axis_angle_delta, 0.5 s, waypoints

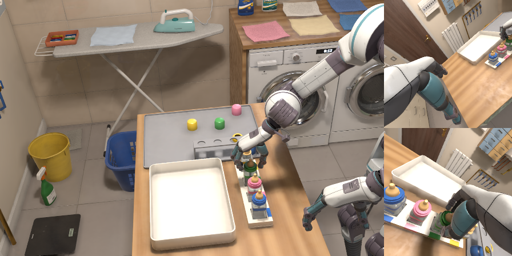R 566 -169 121, -1 0 -100, 91 -40 -1, 55, tips 21 20 153, 30 96 155, 6 95 154. L 599 354 352, 1 0 -100, -87 50 0, 119, tips 21 14 152, 30 -130 154, 6 -130 154. Base. Camera 1194 942 1268, -27 -75 -60, -92 38 -6

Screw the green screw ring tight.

right position: -0.1 0.0 1.2; rotation: -0.01 0.00 1.00 43.7; gripper: 5.8; thumb: 0.0 -0.1 0.0; index: 0.0 0.2 0.0; middle: 0.0 0.2 0.0
left position: 0.0 0.0 0.0
base: 0.0 0.0 0.0
